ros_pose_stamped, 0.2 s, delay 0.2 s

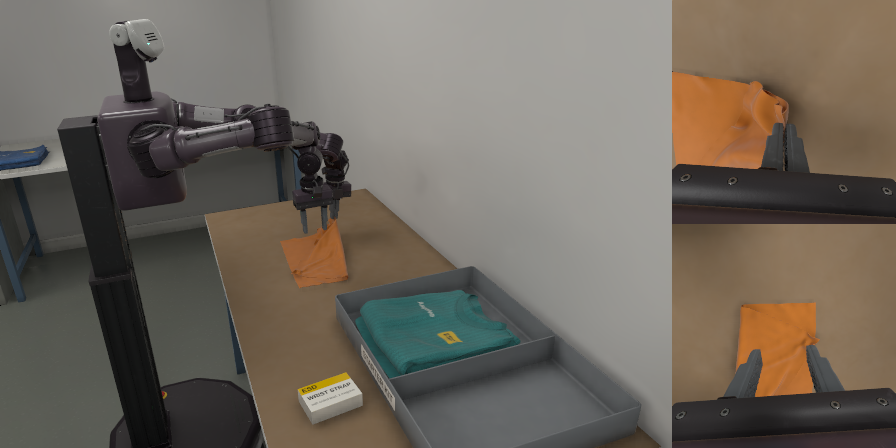R 488 -126 981, 0 0 -100, -100 0 0, 49. L 637 156 886, -9 0 -100, 100 0 -9, 2. Base. Camera 107 -1569 1645, 27 87 -40, 95 -32 -5
right_pose: {position: {x: 0.4884, y: -0.1261, z: 0.9815}, orientation: {x: 0.707, y: -0.708, z: 0.000, w: 0.000}}
right_gripper: {position: 0.0489}
left_pose: {position: {x: 0.6375, y: 0.1559, z: 0.8857}, orientation: {x: -0.706, y: -0.706, z: 0.032, w: 0.029}}
left_gripper: {position: 0.0021}
base: {forward: 0.0000, left: 0.0000, turn_left: 0.000}

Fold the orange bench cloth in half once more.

right_pose: {position: {x: 0.4843, y: -0.1238, z: 0.9756}, orientation: {x: 0.689, y: -0.725, z: 0.000, w: 0.001}}
left_pose: {position: {x: 0.6401, y: 0.1562, z: 0.8799}, orientation: {x: -0.707, y: -0.707, z: 0.017, w: 0.019}}
left_gripper: {position: 0.0014}
base: {forward: 0.0000, left: 0.0001, turn_left: 0.000}
